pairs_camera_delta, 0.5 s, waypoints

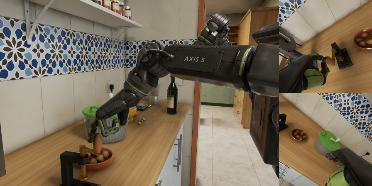R 189 -70 816, 0 99 17, -95 -6 32, 96, tips 15 -12 123, 21 106 124, 4 106 125, -13 107 122, -28 104 102. L -58 120 507, 5 98 17, 100 -3 -9, 0, tips 33 -78 95, 27 -115 119, 5 -40 64, -10 -38 58, -22 -37 55. Camera 1294, 1 -99 -17

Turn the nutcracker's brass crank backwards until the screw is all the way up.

R: position x=+0 y=+0 z=+1 rotation rx=-0.1 ry=+0.0 rz=+0.1 | L: position x=+8 y=-13 z=+80 rotation rx=-0.1 ry=+0.2 rz=-0.4 thumb thumb_x=+0 thumb_y=+0 thumb_z=+0 index index_x=+2 index_y=+8 index_z=+4 middle middle_x=+0 middle_y=+0 middle_z=+0 ring ring_x=+0 ring_y=+1 ring_z=+0 little little_x=+0 little_y=+0 little_z=+0
